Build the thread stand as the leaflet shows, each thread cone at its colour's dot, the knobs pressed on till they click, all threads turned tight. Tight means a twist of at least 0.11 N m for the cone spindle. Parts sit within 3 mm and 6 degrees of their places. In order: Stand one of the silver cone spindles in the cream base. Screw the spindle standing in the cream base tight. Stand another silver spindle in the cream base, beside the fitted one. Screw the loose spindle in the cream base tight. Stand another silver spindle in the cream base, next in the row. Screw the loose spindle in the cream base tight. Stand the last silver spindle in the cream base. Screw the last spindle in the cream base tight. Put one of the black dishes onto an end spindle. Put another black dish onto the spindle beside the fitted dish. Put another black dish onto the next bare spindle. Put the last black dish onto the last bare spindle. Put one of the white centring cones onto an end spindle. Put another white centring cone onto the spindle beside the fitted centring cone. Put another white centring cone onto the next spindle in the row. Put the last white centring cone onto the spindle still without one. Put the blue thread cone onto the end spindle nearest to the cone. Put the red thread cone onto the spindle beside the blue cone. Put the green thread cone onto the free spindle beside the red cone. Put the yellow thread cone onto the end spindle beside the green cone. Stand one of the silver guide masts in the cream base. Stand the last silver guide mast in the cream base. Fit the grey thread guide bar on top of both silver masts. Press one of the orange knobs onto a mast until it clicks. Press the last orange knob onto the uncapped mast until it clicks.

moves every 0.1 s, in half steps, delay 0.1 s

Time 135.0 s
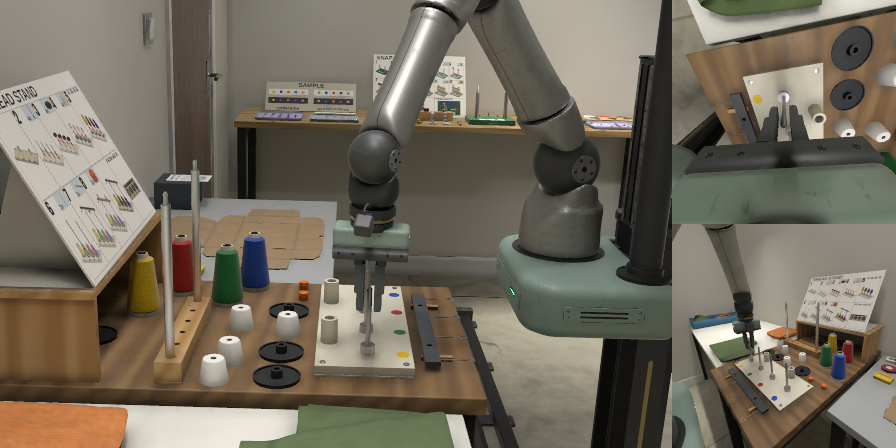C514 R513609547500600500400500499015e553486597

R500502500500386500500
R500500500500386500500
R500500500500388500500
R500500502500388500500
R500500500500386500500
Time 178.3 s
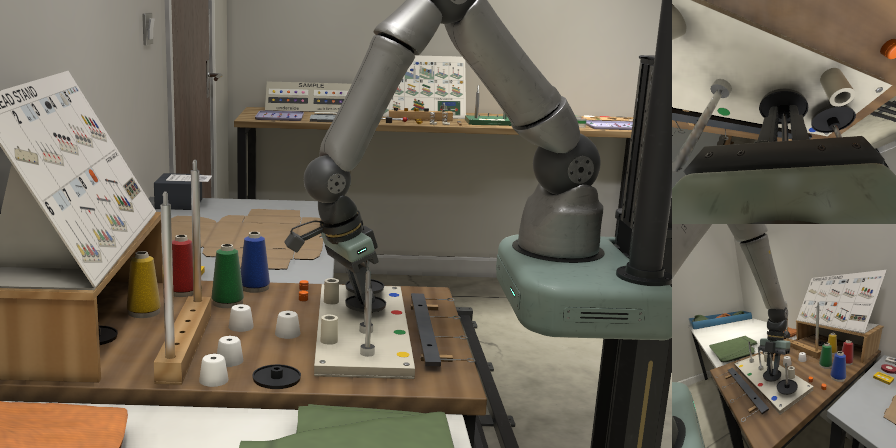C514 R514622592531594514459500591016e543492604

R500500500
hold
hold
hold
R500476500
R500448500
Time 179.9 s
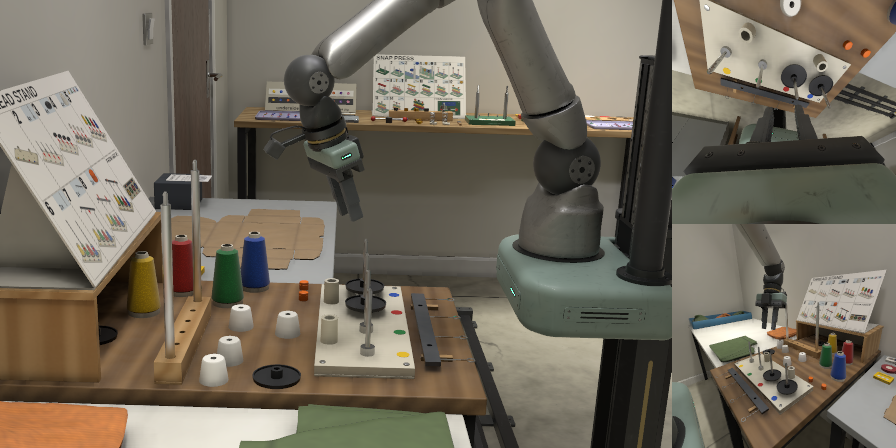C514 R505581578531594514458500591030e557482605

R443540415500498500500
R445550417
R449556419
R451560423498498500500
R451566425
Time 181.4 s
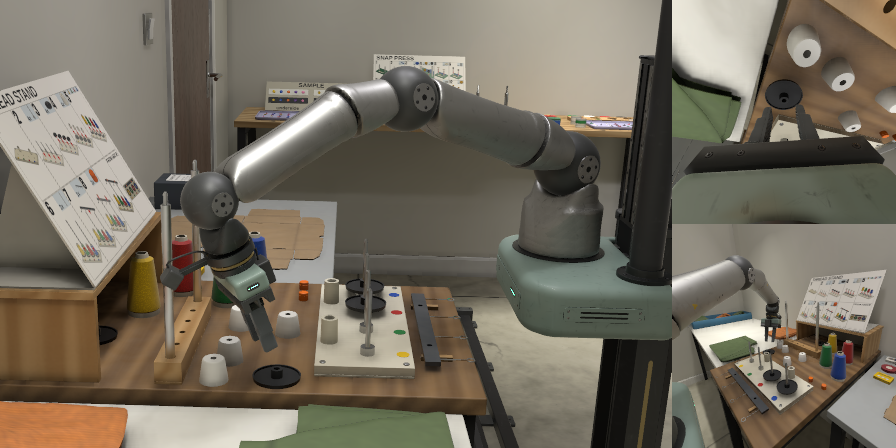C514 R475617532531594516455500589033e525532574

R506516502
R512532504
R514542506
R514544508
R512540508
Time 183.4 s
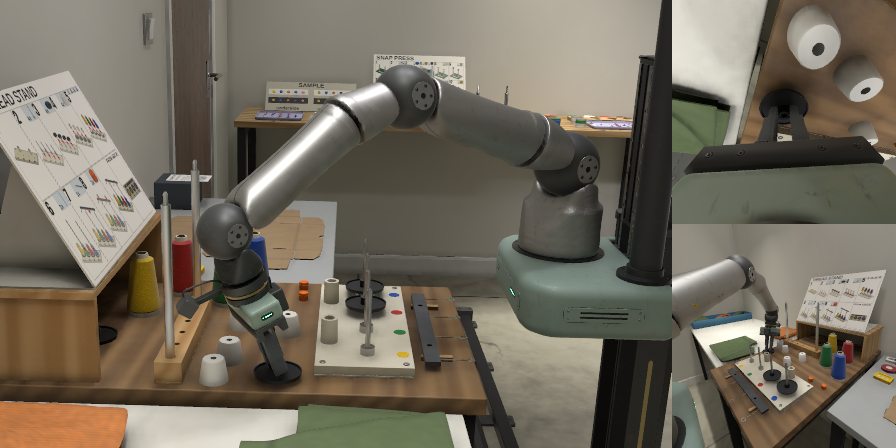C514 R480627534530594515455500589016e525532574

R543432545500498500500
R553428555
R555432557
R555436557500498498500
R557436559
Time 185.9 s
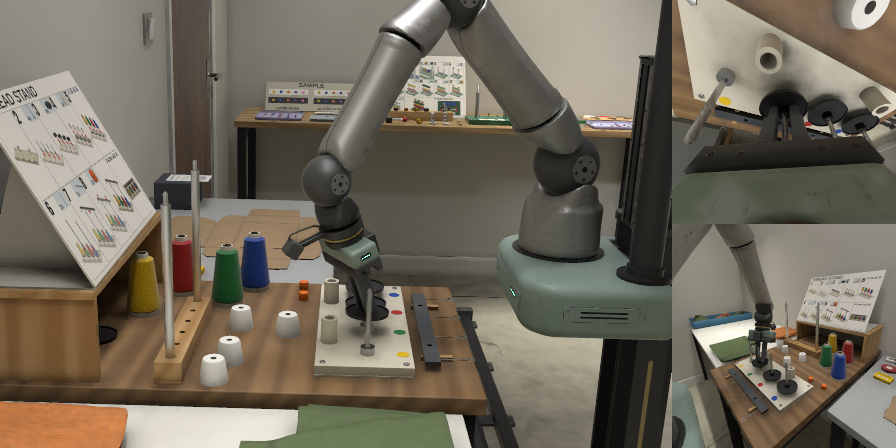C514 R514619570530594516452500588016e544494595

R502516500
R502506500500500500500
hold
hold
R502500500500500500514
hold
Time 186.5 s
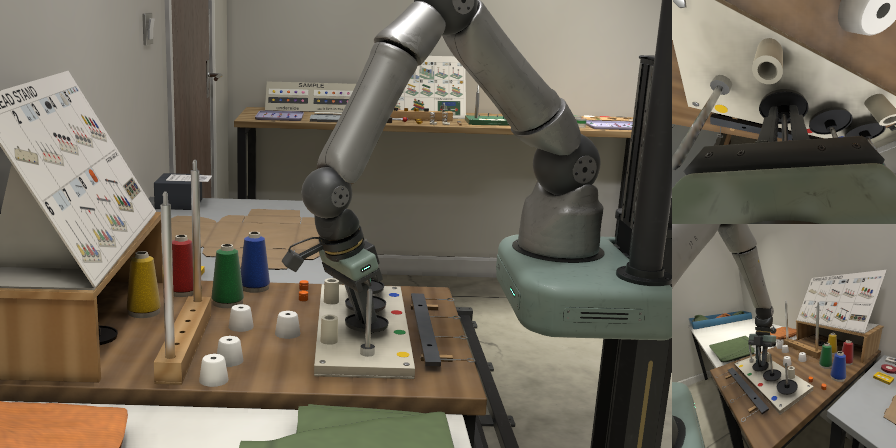C514 R514622570530594516452500588016e542496594

R500500500
hold
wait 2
R500476500
R500450500
R500428500
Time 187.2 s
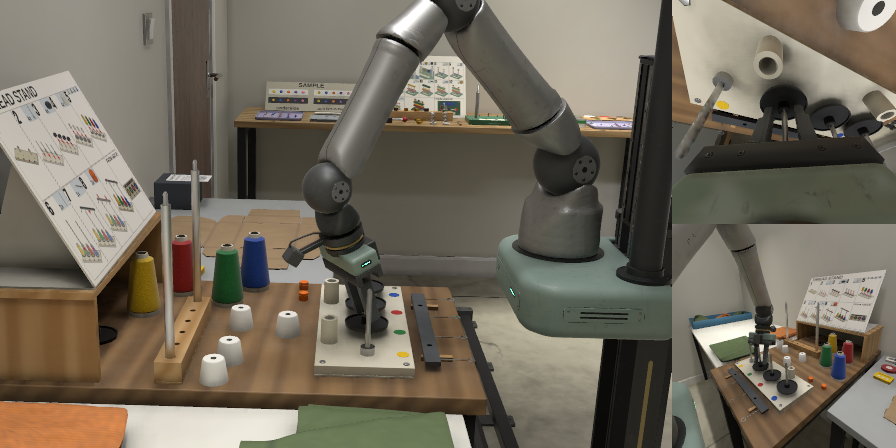C514 R514619570530594516452500588030e543495594

R498414500500498500500
R496404502502488498500
R490402502504476494500
R472406502506464492500
R450414503508454492500
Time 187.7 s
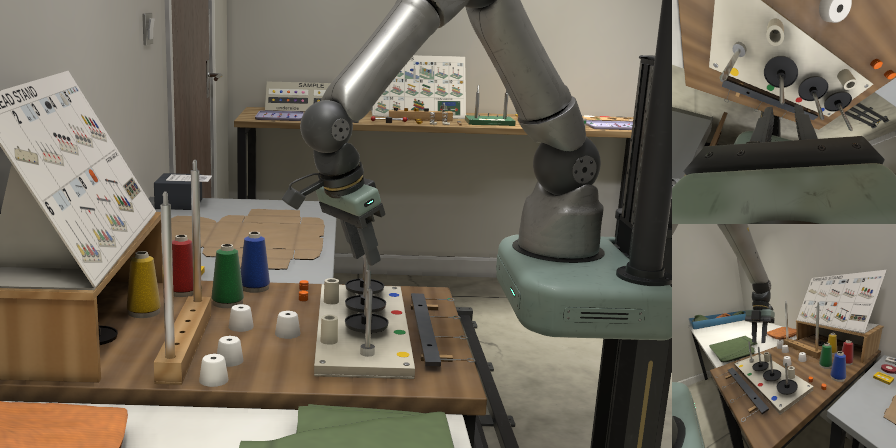C514 R512594570530593521441500581030e554486599

R424440501510446490500
R404470499512440490500
R392496500514436492500
R392514500516432492500
R390530498518426494500
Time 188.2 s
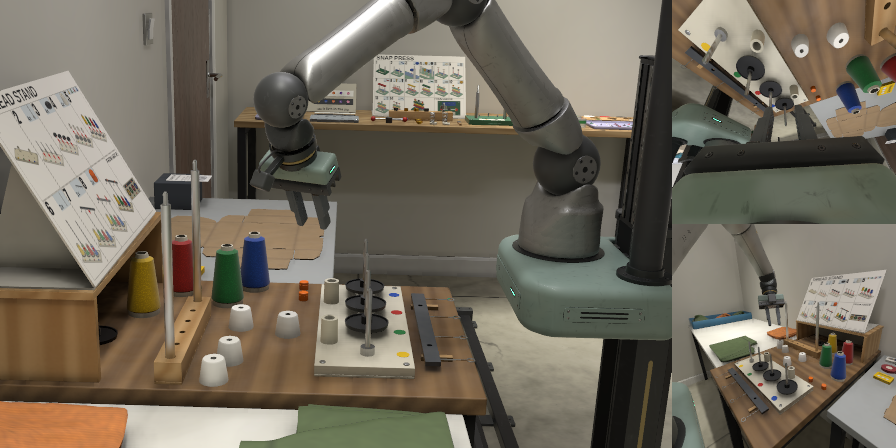C514 R488583570518587545408500538030e545493594

R390538498518424498503
R392542496518424502500
R392546496518424504500
R392552494518424506500
R394554492516424508500
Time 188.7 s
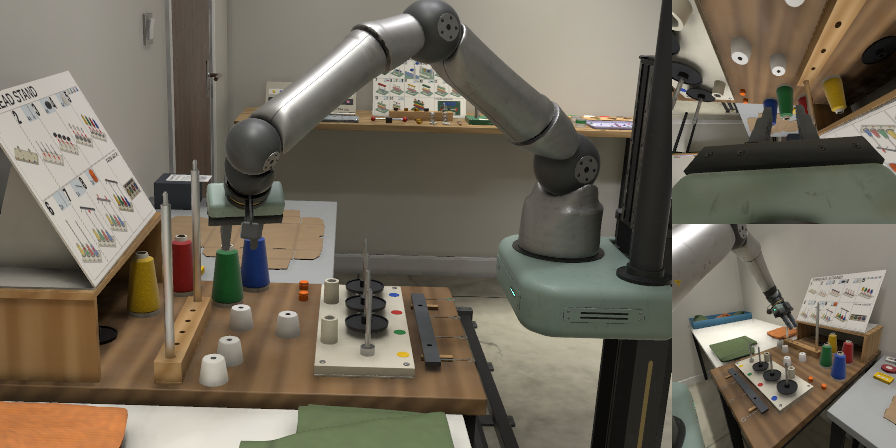C514 R459593570481578560405500469033e535507586

R396556488514426510500
R398558486512430510500
R402560487510434510500
R404562487508438512500
R408562489506446512500
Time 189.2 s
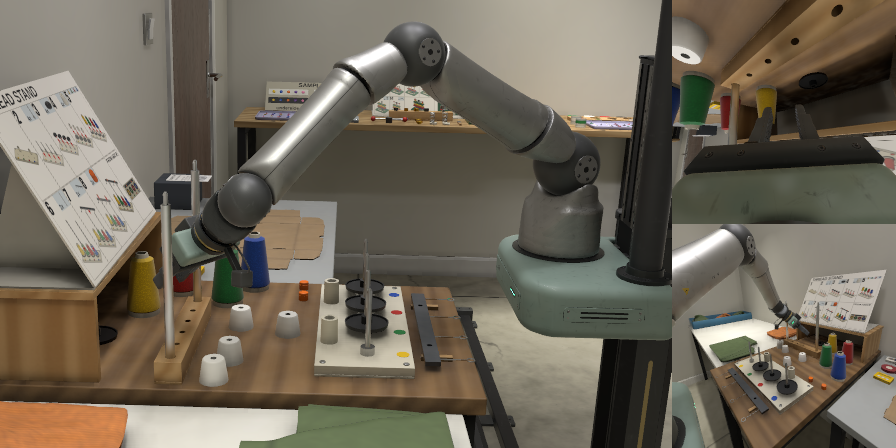C514 R431608567440568542443500418033e529516584

R416560489504454510500
R436550493502466508500
R458538497502478504500
R478522498500488502500
hold
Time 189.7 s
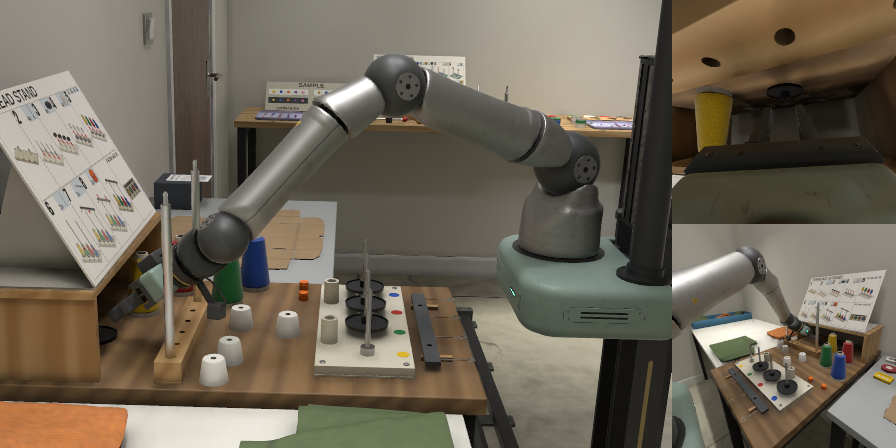C514 R413620565425562522472500404033e522529585

hold
hold
hold
R488510504
R474522508
R466530509
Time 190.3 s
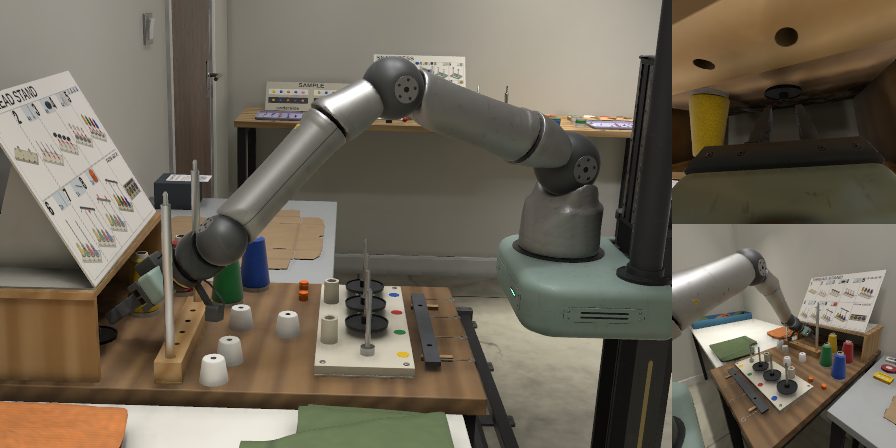C514 R412621565424562521473500404033e521531585

R464530509
R468526510
R474520508
R486510504
R496504502
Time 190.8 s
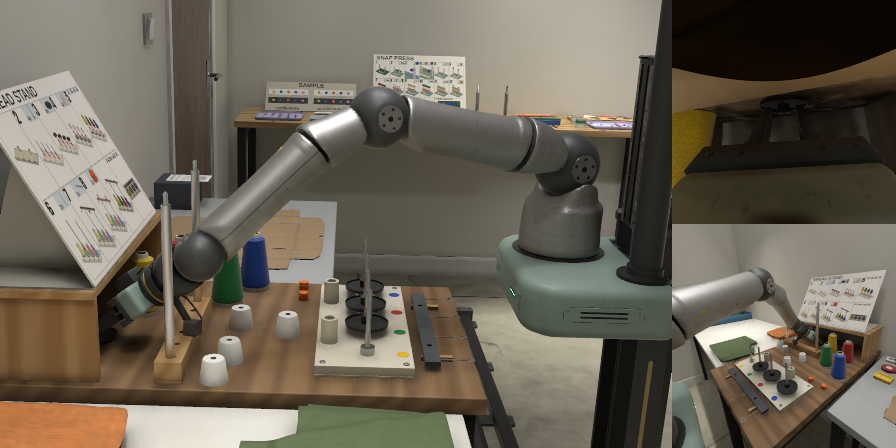C514 R403628568424562521473500404033e516543587

hold
hold
hold
R500500500500500500478
hold
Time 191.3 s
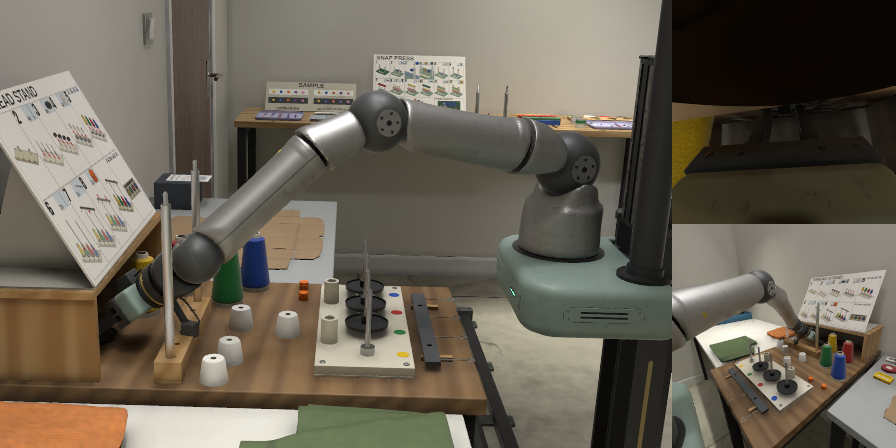C514 R402629568424562521473500404032e516543587

R500500500
hold
hold
R500500500500500500493
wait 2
R516486496
R532474490
R544464487e520442494
R550464487
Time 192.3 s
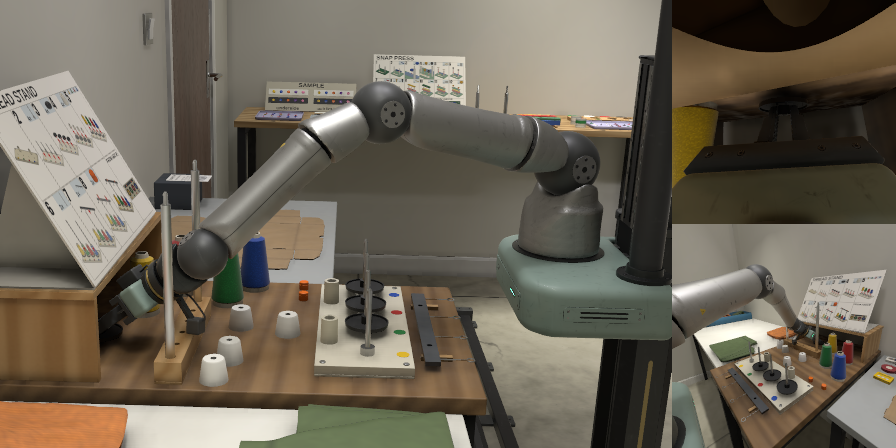C514 R406626567424562521473500404017e518538586

R566462485500502500500
R584464483500504500500
R594466481500506500500
R596468483502508498500
R596470483502508498500
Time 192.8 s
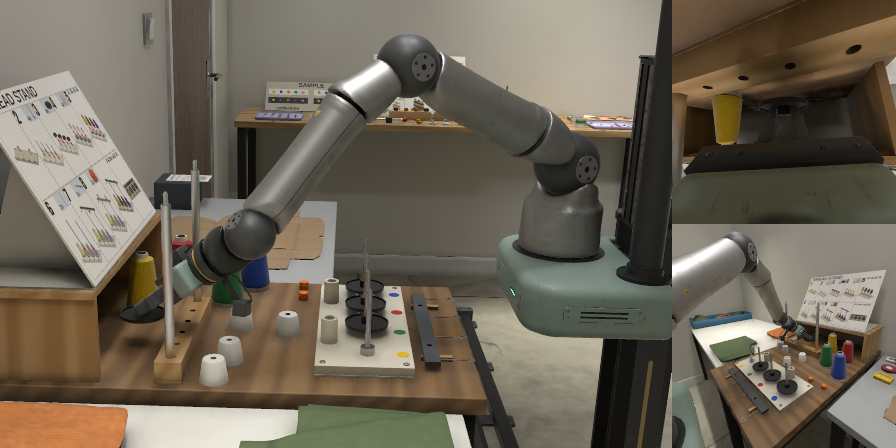C514 R426616562424561523471499404017e528519582

R596470483500508500500
R598470483500508500500e546448497
R598470483500508498500
R598470483500510498500
R598472481500510500500
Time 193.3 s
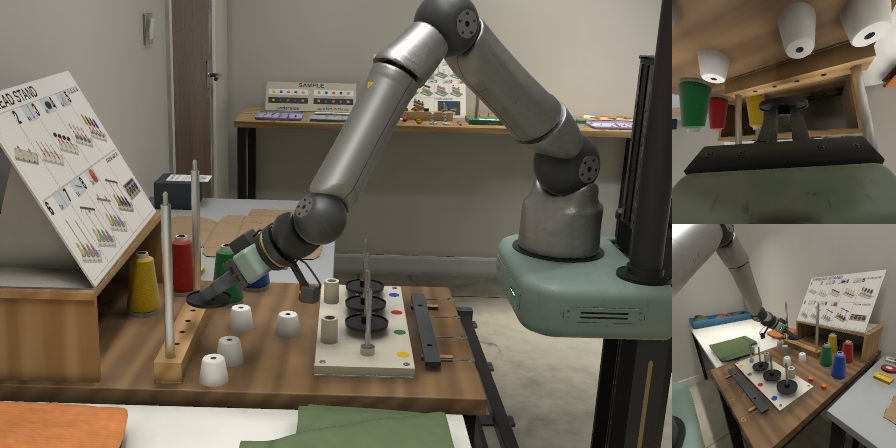C514 R453607558426561528464500407017e542503580

R598474481500508500500
R598474483500508498500
R600474483502510498500
R600474481502508500500
R600476481500508500500
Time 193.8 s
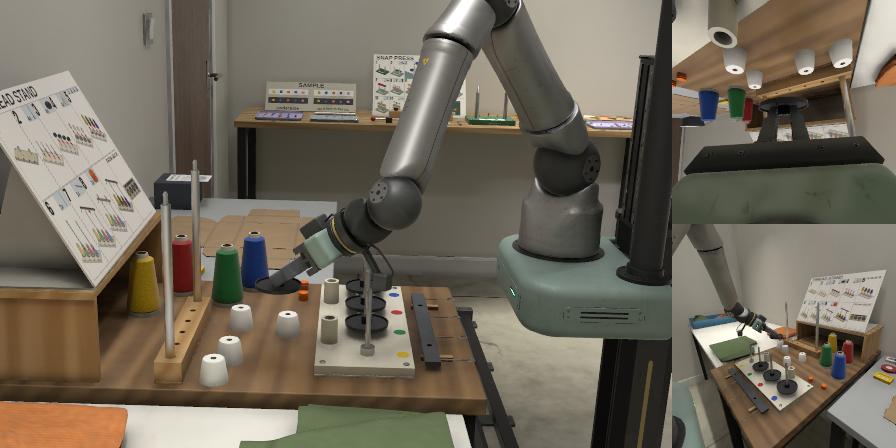C514 R481600553429562534457500410017e556492579

R600476481500508498500
R600480481500506498500
R594486483500506500500
R568502487
R538514491
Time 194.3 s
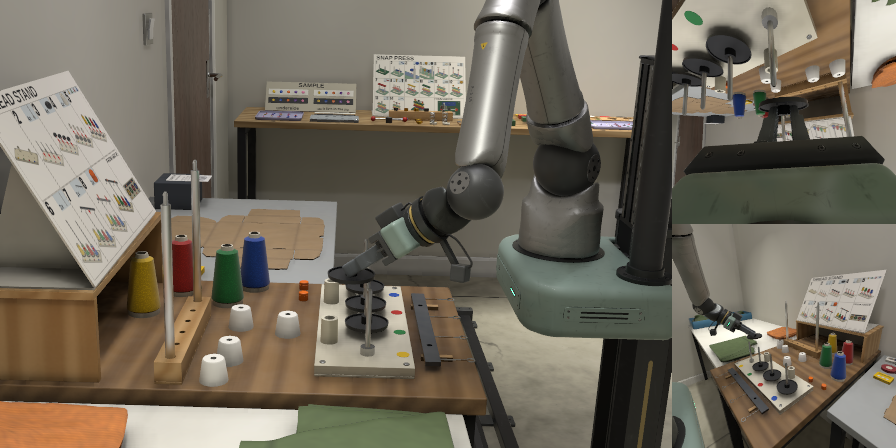C514 R508594549431562537452499412017e569486578

R516512496
R504504500
hold
hold
hold
R500512500
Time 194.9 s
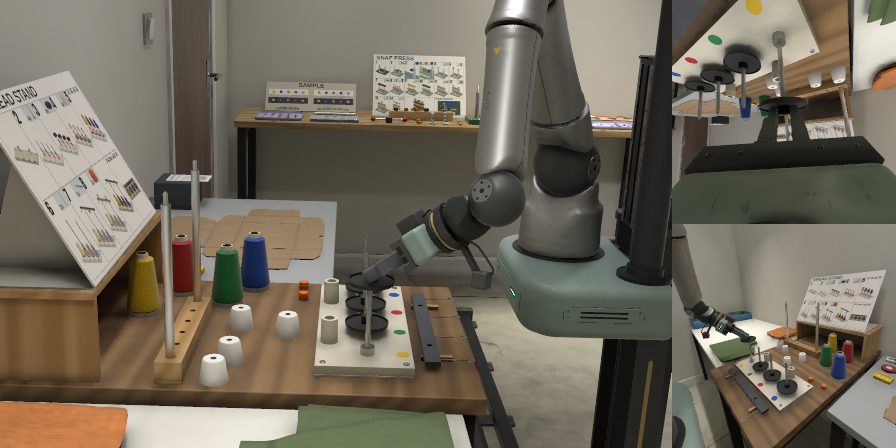C514 R513596548431562538451500413017e569486576

R500524500
R500530498
R500536498
R502552500
R502566500
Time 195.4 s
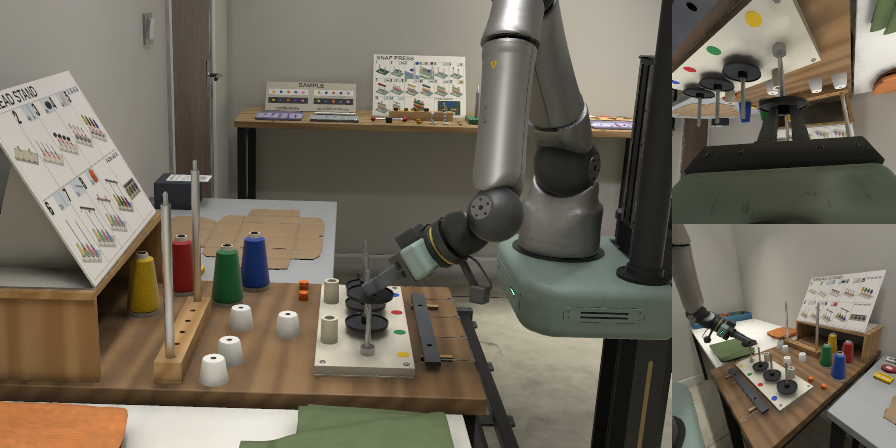C514 R513602548431561538451500413017e567490572

R502572498
R502568500
R502552500
R502534498
R502516500
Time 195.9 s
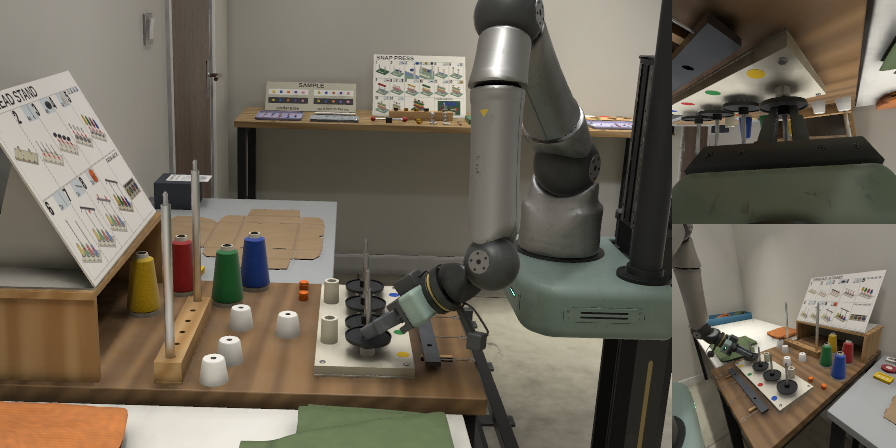C514 R513619548431561538451500413016e560501562

R500504500
R500500500
hold
hold
R500500500500500500514
hold
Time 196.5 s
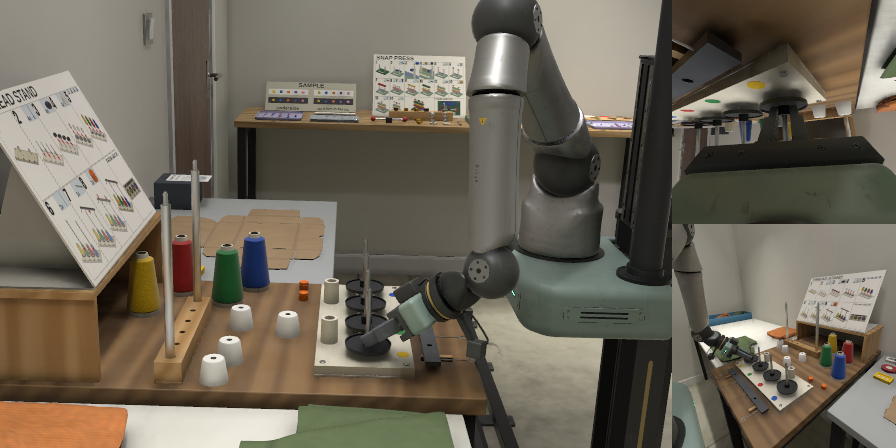C514 R513622548431562538451500413016e560502561

hold
hold
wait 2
R516484490
R532464482500502498500
R530438484498502494500
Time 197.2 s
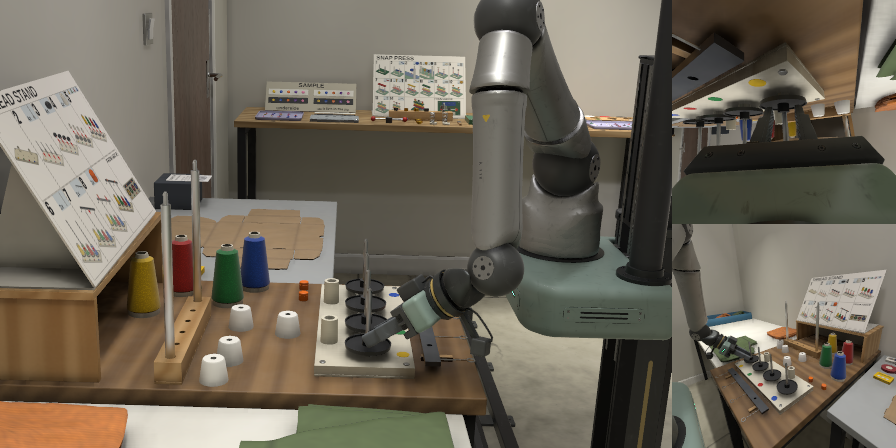C514 R516619546431562538451500413030e561501561

R516420492496504490504
R496408506490506486500
R474408518488508480507
R451424533486510476500
R435444543484510474507
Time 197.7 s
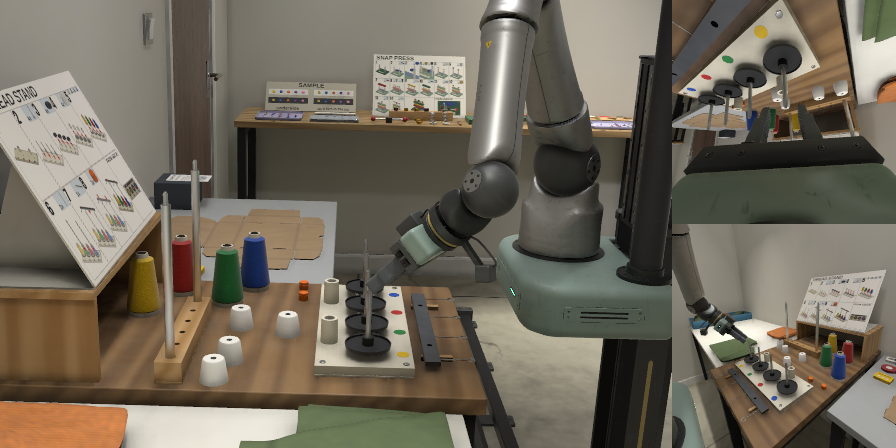C514 R515596547443573536447500415039e568486579

R423468551480510474500
R417488555480510474506
R415506555480510472500
R417520555478510472504
R417530555478512474500
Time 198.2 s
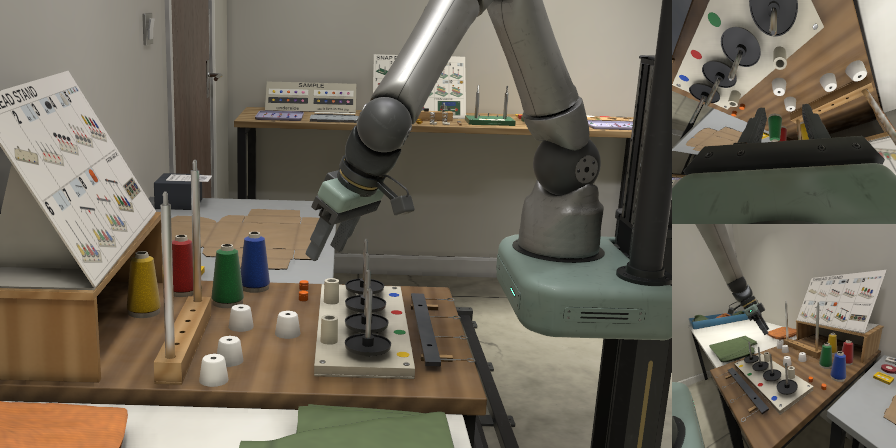C514 R493592562468591525438500421056e563481597

R419536551478510474500
R421544549478508476500
R423548551480510480500
R427552547482508482500
R431554543484506484500
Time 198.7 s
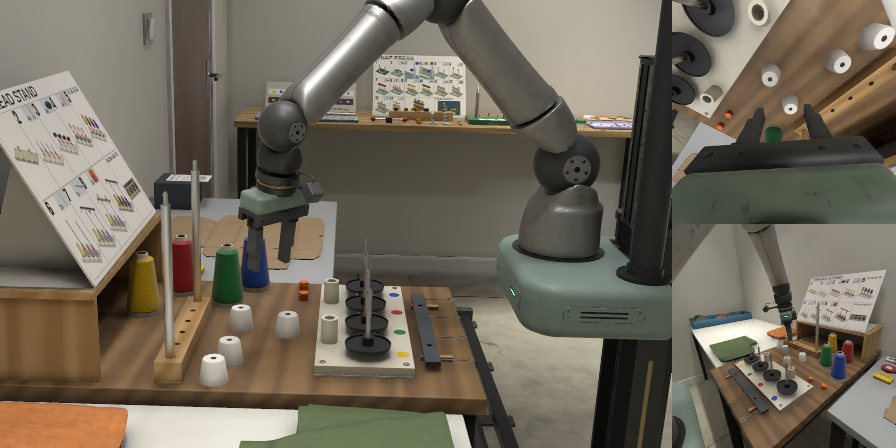C514 R471603576492599508431500428056e541493610

R449548533488506490500
R468538520492504494500
R486520508
hold
hold
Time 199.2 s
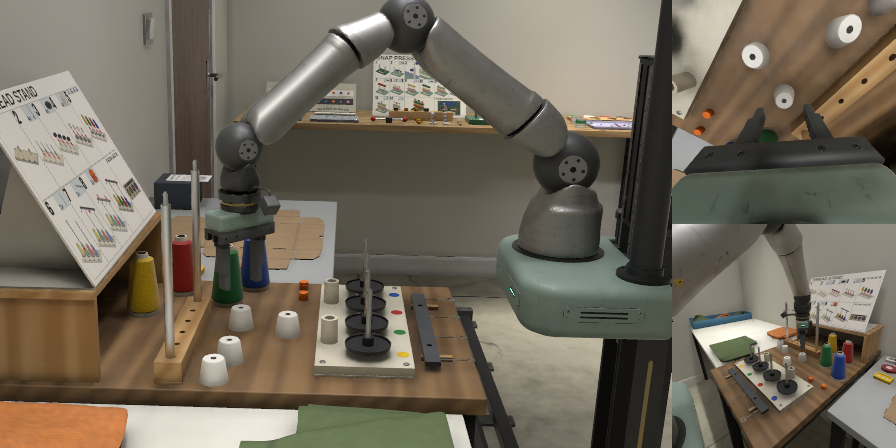C514 R461613582500600500428500430056e528506618

hold
hold
R500520500
R500540500
R500550498
R500550498
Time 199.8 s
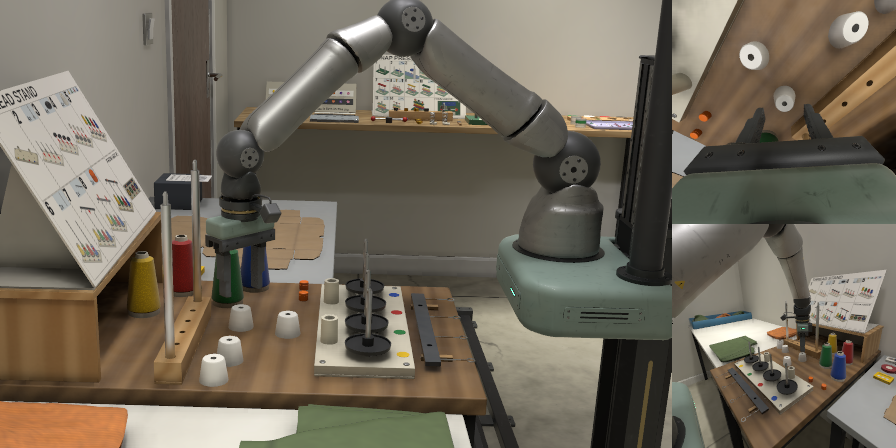C514 R461617582500600500428500430056e527507617

R500548500
R500540500
R500520500
R500506500
hold
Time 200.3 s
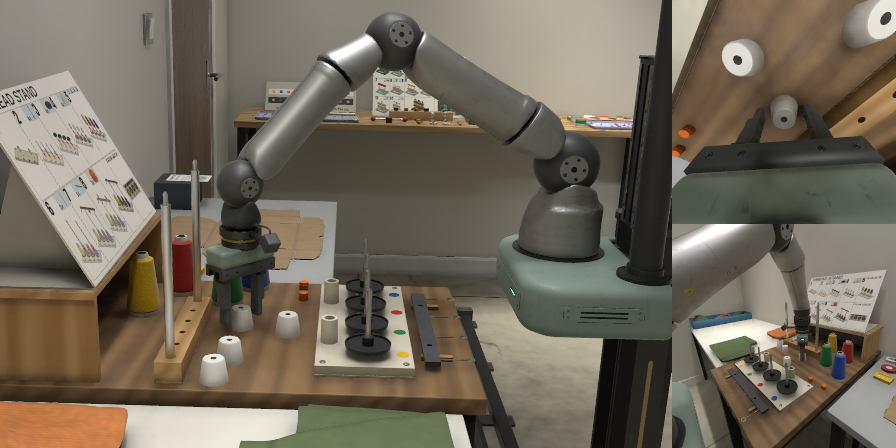C514 R461628582500600500428500430056e523513616

R500500500500500500474
hold
hold
hold
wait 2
R504478502500500500490
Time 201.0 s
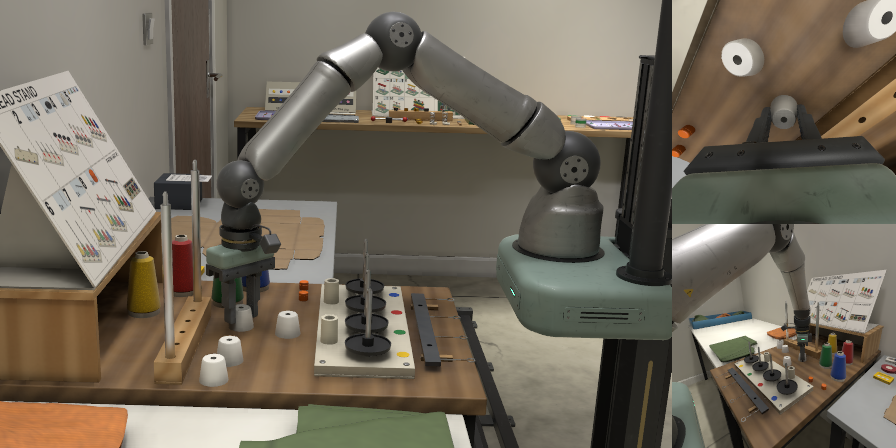C514 R461628582500600500428500430036e523513616

R512456506
R532442518
R552436529500502500500
R565436537
R571442541500502498500
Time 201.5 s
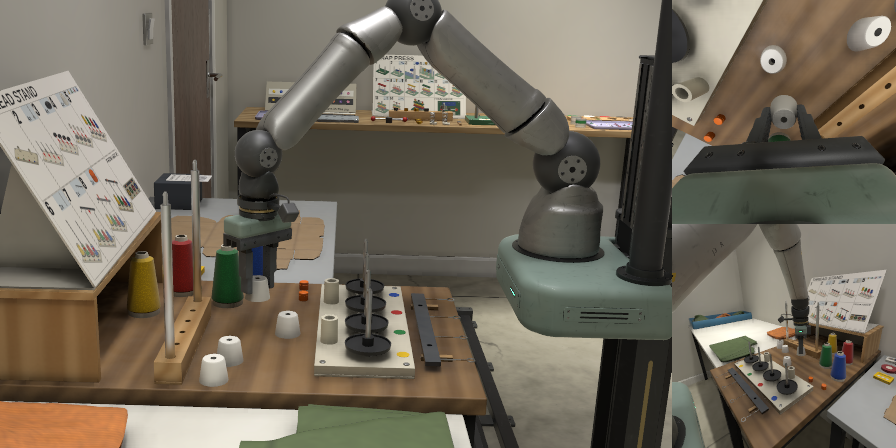C514 R469614587499600500428499431036e531502620

R573450543500504498500
R577452545
R579456545500502498500
R579458545500502498500
R579462547500504498500
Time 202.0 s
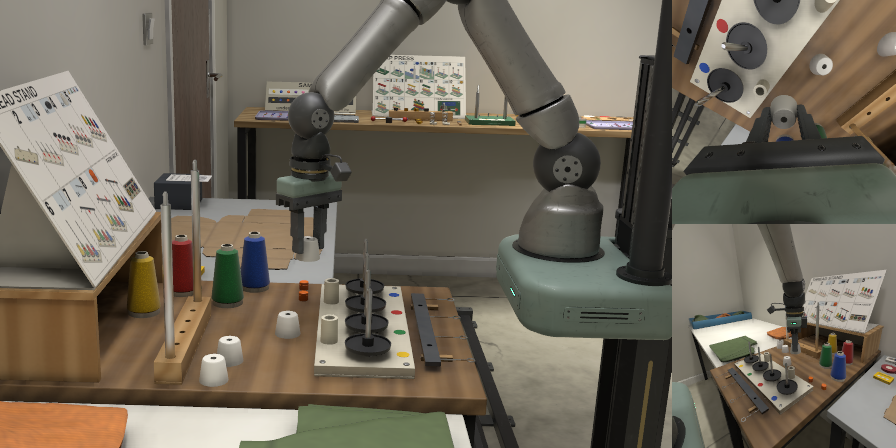C514 R491601599500600500426500433036e552485626

R581464547
R581470547500502500500
R575478543500502500500
R554496531
R530512518
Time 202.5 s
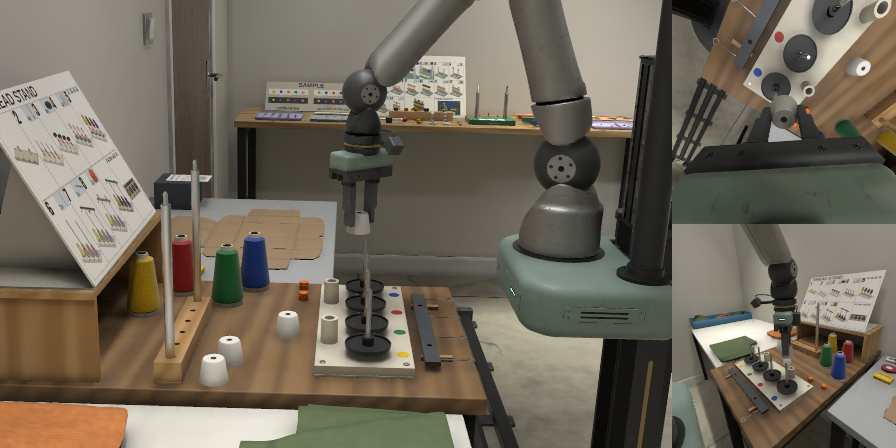C514 R512593612499600500424499435036e576473626

R512512508
hold
hold
R500500500
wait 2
R500510500
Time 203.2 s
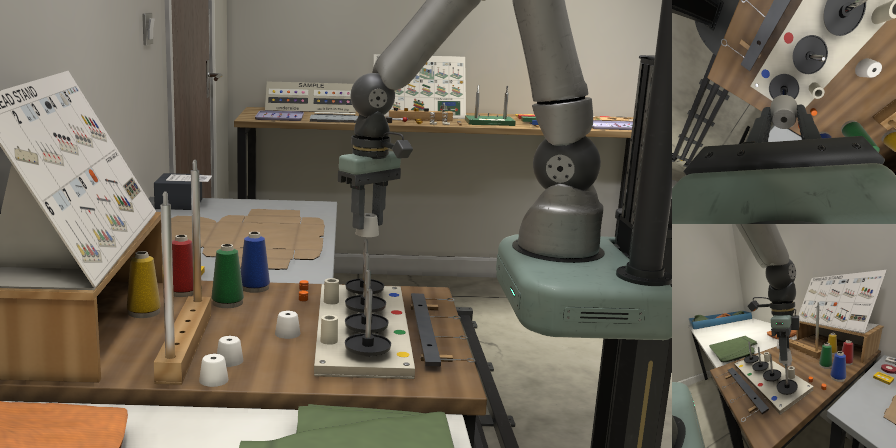C514 R515595613500600500424500435036e579473625

R500522500
R500526500
R500528500
R500542500
R500556500
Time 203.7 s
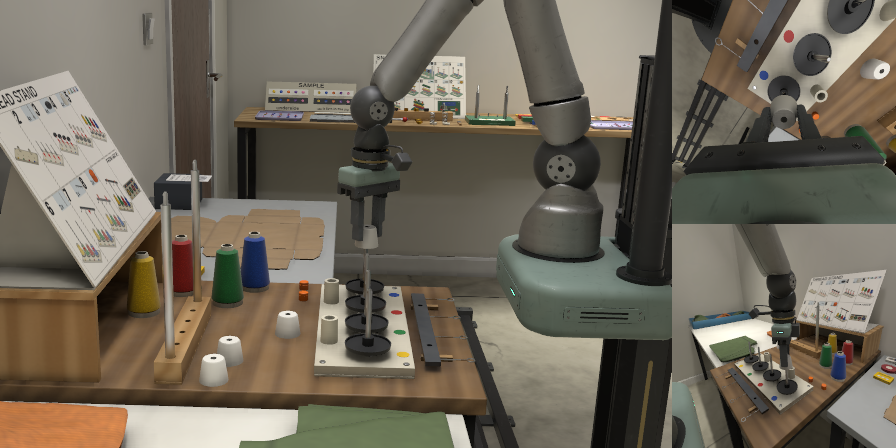C514 R515601613499600500424500435036e574474627

R500560500
R500556500
R500544500
R502528500
R502512500
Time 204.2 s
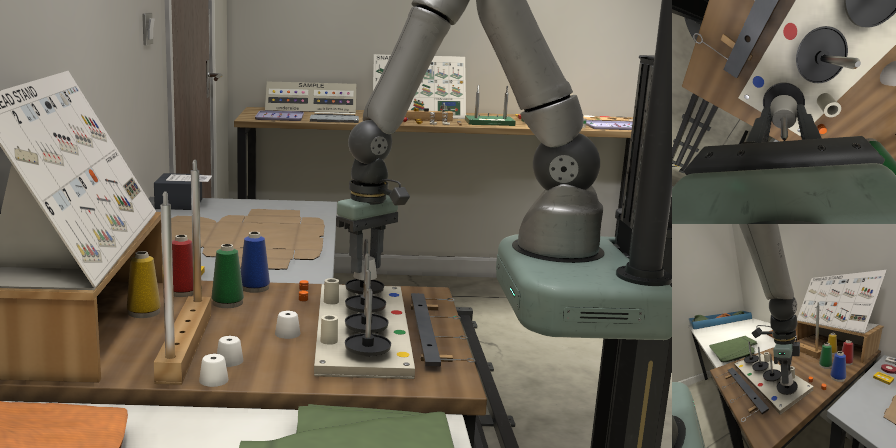C514 R515616613500600500424500435036e561480629

hold
hold
R502500500500500500514
hold
hold
hold
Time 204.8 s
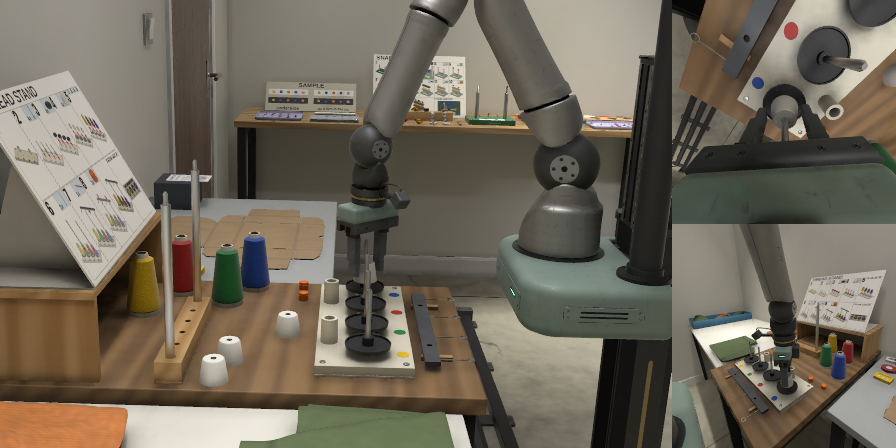C514 R515617613500600500424500435050e559481629

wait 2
R498478500
R498454500500500498500
R500434500
R496424496
R478432474
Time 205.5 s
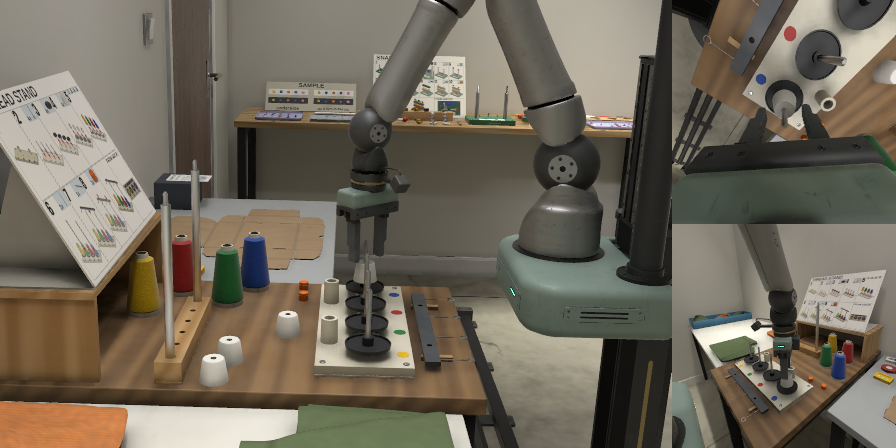C514 R514608613500600500424500435050e567477629

R455450449
R439476435
R437496431500500500505
R435510429
R435518429500498500500
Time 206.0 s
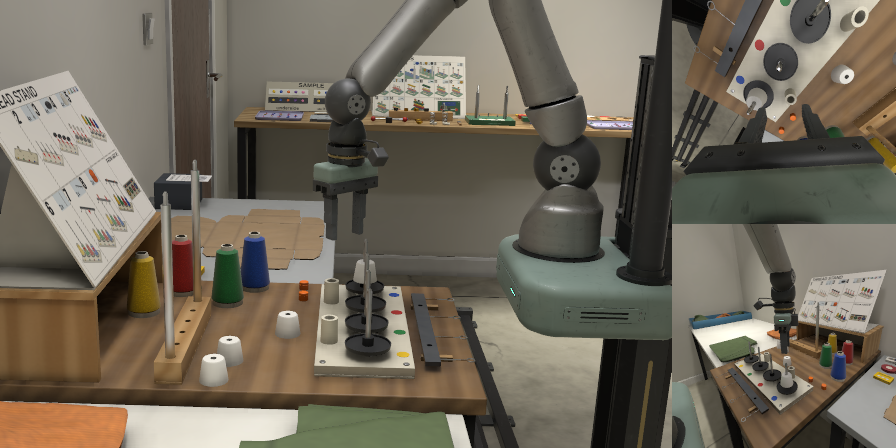C514 R502597600500600500424501434050e565478626

R437526431
R439532433
R443542437
R453550447
R469546466
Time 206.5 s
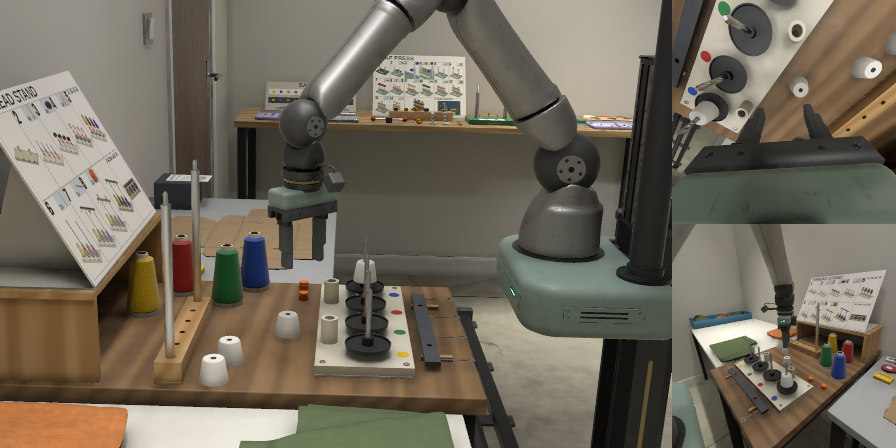C514 R485605581501600500425501434055e544490619

R484536484
R494520496
hold
R502500500
hold
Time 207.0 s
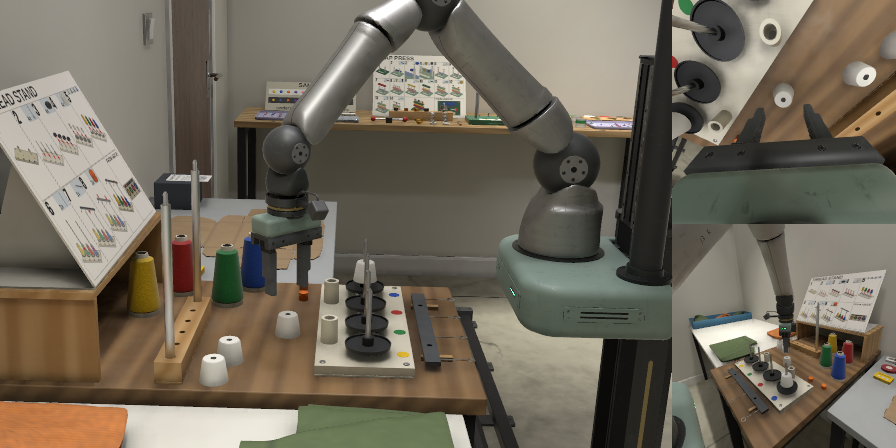C514 R480613576501600500425501434055e537496616

hold
R500520500
R500540500
R500552500
R500552500
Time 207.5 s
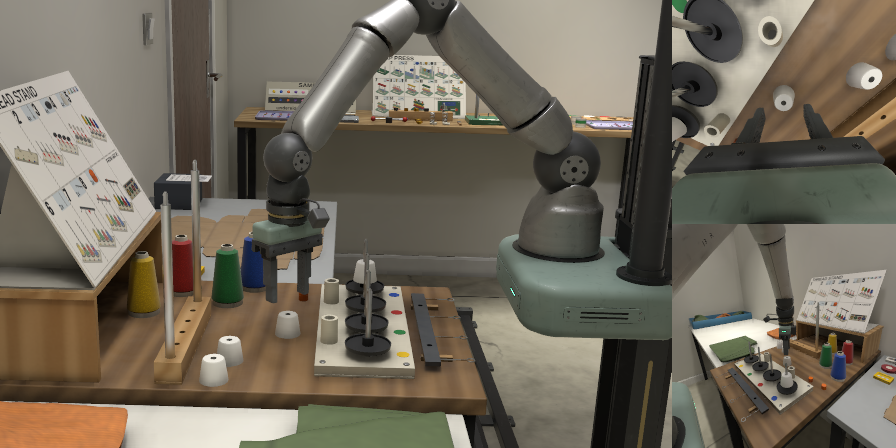C514 R481617576501600500425501434055e535498615

R500546500
R500538500
R500522500
hold
hold
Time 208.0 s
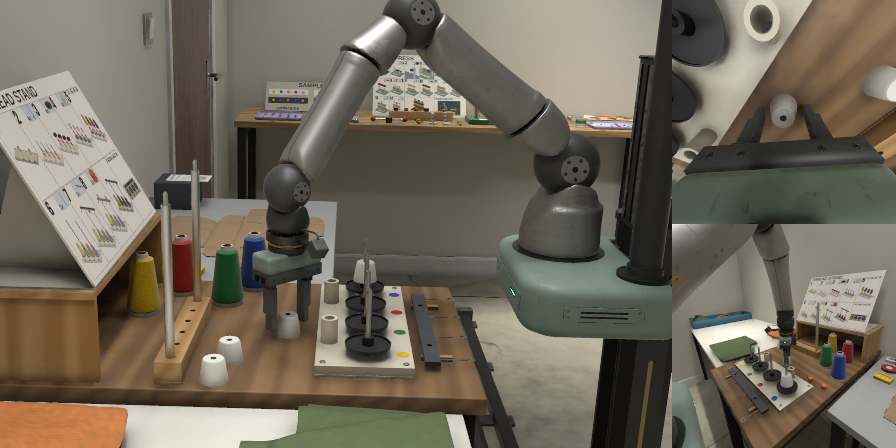C514 R481628576501600500425501434055e530504613

R500498500500500500474
hold
hold
hold
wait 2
R506478502500500500490
